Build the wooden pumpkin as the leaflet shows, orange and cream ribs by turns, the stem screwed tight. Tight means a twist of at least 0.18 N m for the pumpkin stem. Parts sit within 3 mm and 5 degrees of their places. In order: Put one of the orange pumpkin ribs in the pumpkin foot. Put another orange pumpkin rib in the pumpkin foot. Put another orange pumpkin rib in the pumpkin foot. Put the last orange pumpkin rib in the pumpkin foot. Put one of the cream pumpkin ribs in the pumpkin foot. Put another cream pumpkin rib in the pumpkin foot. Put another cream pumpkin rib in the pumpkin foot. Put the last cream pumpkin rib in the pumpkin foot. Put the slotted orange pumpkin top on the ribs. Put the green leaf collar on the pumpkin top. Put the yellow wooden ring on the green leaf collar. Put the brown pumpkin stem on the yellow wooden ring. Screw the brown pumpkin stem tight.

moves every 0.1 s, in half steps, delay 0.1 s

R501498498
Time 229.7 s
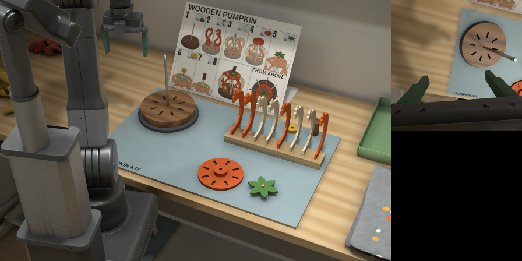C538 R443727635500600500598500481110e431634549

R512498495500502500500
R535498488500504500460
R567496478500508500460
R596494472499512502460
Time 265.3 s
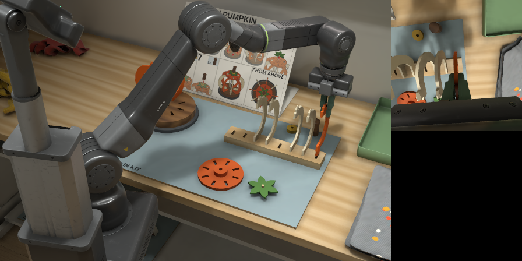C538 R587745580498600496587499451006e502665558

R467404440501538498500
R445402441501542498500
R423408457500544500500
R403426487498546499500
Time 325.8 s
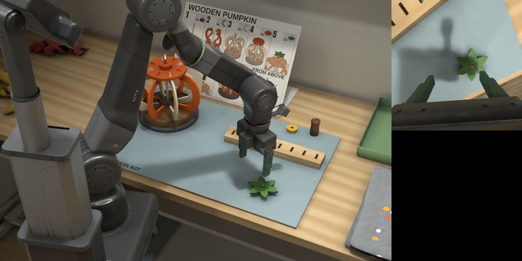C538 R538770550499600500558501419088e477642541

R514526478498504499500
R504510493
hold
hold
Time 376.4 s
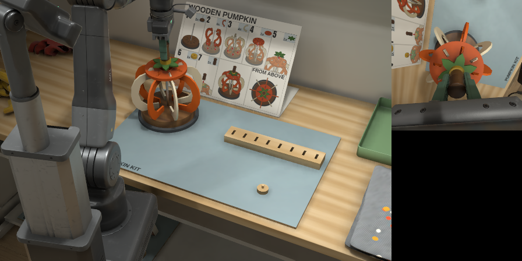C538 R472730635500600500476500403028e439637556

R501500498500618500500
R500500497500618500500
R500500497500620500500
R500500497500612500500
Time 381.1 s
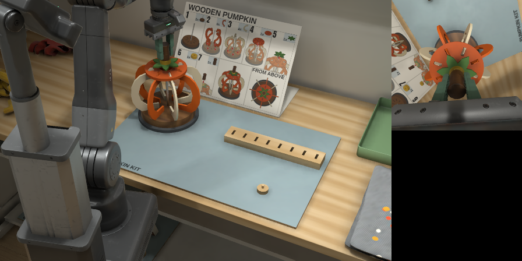C538 R472730635500600500423500436028e439637556

R500502497500548500500
R498502499500532500500
hold
hold
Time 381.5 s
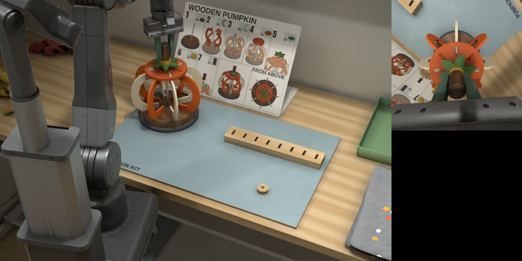C538 R472730635500600500407500463028e439637556

R501502498500502500523
hold
hold
hold
R498502499
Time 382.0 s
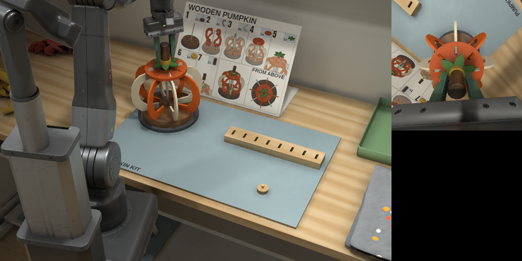C538 R472730635500600500407500464044e439637556

hold
R498494499
R500476497
R500452494
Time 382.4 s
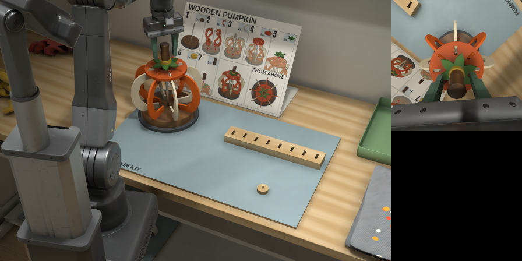C538 R472730635500600500407500464051e439637556

R492424485
R484410470
R467428437
R457456412
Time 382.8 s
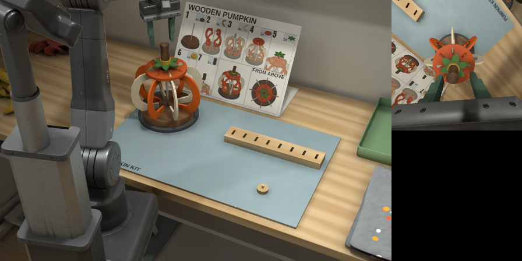C538 R470713631500600500407500464051e437634549

R460478418
R472490444
R485498471
hold
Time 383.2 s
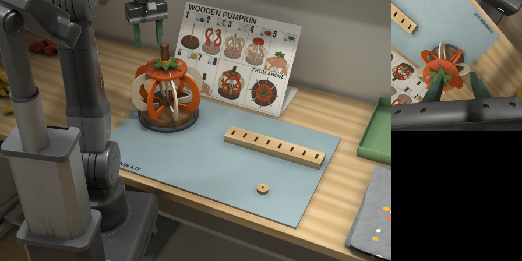C538 R462709616500600500407500464051e433631531

hold
hold
hold
hold
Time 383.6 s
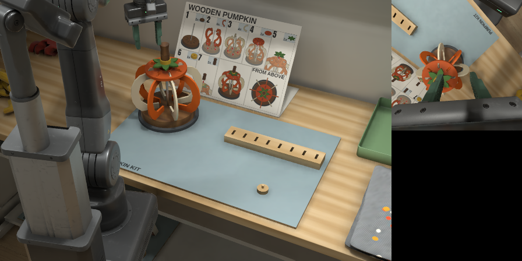C538 R462709615500600500407500464051e433631530

hold
hold
hold
hold
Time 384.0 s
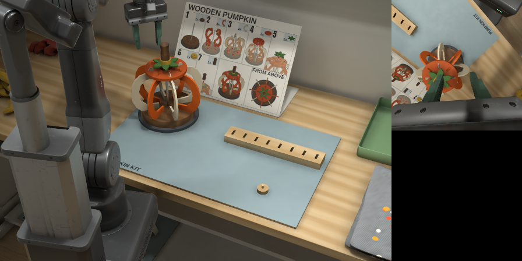C538 R462709615500600500407500464051e433631530

hold
hold
hold
hold
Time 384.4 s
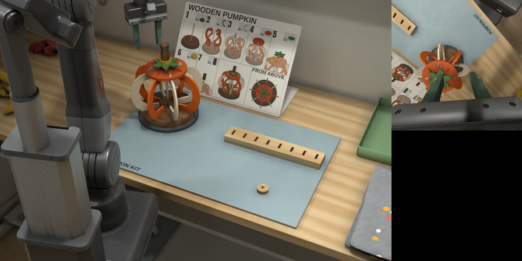C538 R462709615500600500407500464051e433631530

done
